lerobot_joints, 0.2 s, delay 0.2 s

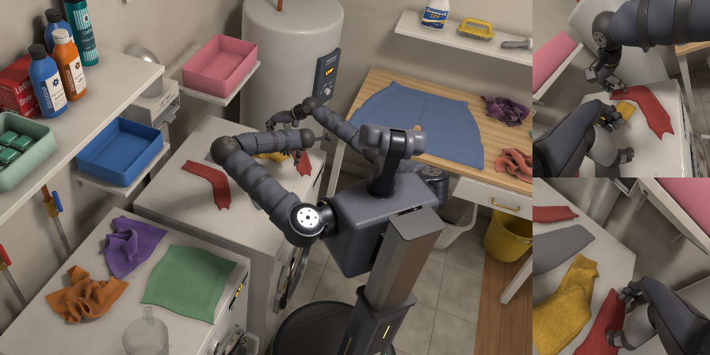R joints 66 5 -46 52 52 -63 -12, 724 -2 891, 6 5 -100, 74 67 8, 59, tips 16 10 124, 21 83 125, 4 84 125, -13 83 122, -27 83 109. L joints 105 27 -106 116 59 -72 89, 513 30 957, 3 0 -100, -99 14 -3, 41, tips 15 -19 125, 21 -75 125, 4 -74 125, -13 -76 122, -28 -77 109. Torso joints 641. Base. Camera -680 726 2224, 63 -31 -71, -39 -92 6
{"right_j1.pos": 66.1, "right_j2.pos": 5.0, "right_j3.pos": -45.6, "right_j4.pos": 51.5, "right_j5.pos": 52.3, "right_j6.pos": -62.6, "right_j7.pos": -11.7, "right_grip.pos": 61, "right_thumb_x.pos": 15.5, "right_thumb_y.pos": 9.9, "right_thumb_z.pos": 124.4, "right_index_x.pos": 20.7, "right_index_y.pos": 83.2, "right_index_z.pos": 125.0, "right_middle_x.pos": 4.3, "right_middle_y.pos": 84.4, "right_middle_z.pos": 125.5, "right_ring_x.pos": -12.6, "right_ring_y.pos": 82.5, "right_ring_z.pos": 121.8, "right_little_x.pos": -27.4, "right_little_y.pos": 82.6, "right_little_z.pos": 109.4, "left_j1.pos": 105.4, "left_j2.pos": 27.2, "left_j3.pos": -105.5, "left_j4.pos": 115.8, "left_j5.pos": 58.9, "left_j6.pos": -72.3, "left_j7.pos": 88.9, "left_grip.pos": 42, "left_thumb_x.pos": 14.8, "left_thumb_y.pos": -18.7, "left_thumb_z.pos": 124.9, "left_index_x.pos": 21.3, "left_index_y.pos": -74.6, "left_index_z.pos": 125.3, "left_middle_x.pos": 3.6, "left_middle_y.pos": -74.4, "left_middle_z.pos": 125.4, "left_ring_x.pos": -12.9, "left_ring_y.pos": -75.6, "left_ring_z.pos": 122.1, "left_little_x.pos": -28.0, "left_little_y.pos": -77.1, "left_little_z.pos": 109.2, "t1.pos": 641.3, "forward.pos": 0.0, "left.pos": 0.0, "turn_left.pos": 0.0}

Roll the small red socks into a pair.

{"right_j1.pos": 70.4, "right_j2.pos": -0.6, "right_j3.pos": -45.6, "right_j4.pos": 38.0, "right_j5.pos": 54.6, "right_j6.pos": -61.0, "right_j7.pos": -18.7, "right_grip.pos": 48, "right_thumb_x.pos": 14.8, "right_thumb_y.pos": 15.9, "right_thumb_z.pos": 124.5, "right_index_x.pos": 20.6, "right_index_y.pos": 75.7, "right_index_z.pos": 125.1, "right_middle_x.pos": 4.4, "right_middle_y.pos": 76.1, "right_middle_z.pos": 125.5, "right_ring_x.pos": -12.6, "right_ring_y.pos": 76.2, "right_ring_z.pos": 121.8, "right_little_x.pos": -27.5, "right_little_y.pos": 77.9, "right_little_z.pos": 109.4, "left_j1.pos": 98.9, "left_j2.pos": 17.3, "left_j3.pos": -107.9, "left_j4.pos": 106.2, "left_j5.pos": 52.9, "left_j6.pos": -67.6, "left_j7.pos": 89.2, "left_grip.pos": 43, "left_thumb_x.pos": 14.7, "left_thumb_y.pos": -18.9, "left_thumb_z.pos": 124.8, "left_index_x.pos": 21.3, "left_index_y.pos": -74.5, "left_index_z.pos": 125.3, "left_middle_x.pos": 3.6, "left_middle_y.pos": -74.3, "left_middle_z.pos": 125.5, "left_ring_x.pos": -13.0, "left_ring_y.pos": -75.5, "left_ring_z.pos": 122.1, "left_little_x.pos": -28.0, "left_little_y.pos": -76.9, "left_little_z.pos": 109.2, "t1.pos": 640.4, "forward.pos": 0.0, "left.pos": 0.0, "turn_left.pos": 0.0}
